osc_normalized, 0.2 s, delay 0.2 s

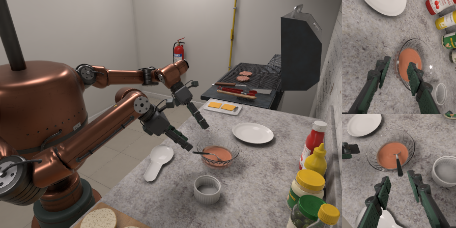R 658 180 1045, 45 50 -74, 74 -67 0, 40. L 649 369 1023, 68 -5 -73, 47 -73 49, 40. Camera 976 -408 1506, -48 75 -46, 85 52 -3

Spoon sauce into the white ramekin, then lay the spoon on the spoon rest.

[0.076, 0.076, -0.129, 0.000, 0.000, 0.000, 0.56, 0.109, -0.013, -0.123, 0.000, 0.000, 0.000, 0.63]
